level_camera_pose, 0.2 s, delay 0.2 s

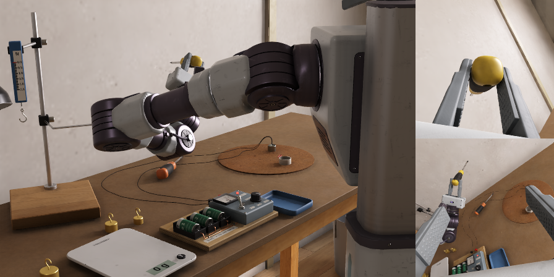R 365 117 1471, -68 34 64, 73 35 59, 104. L -40 249 1631, 15 -52 84, 77 60 24, 32. Camera 573, -1 28 96, 100 2 0
R591529618432534564573535559104 L490562658515448584577560524032

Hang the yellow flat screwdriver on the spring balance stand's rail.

L485558660501450587585547526000
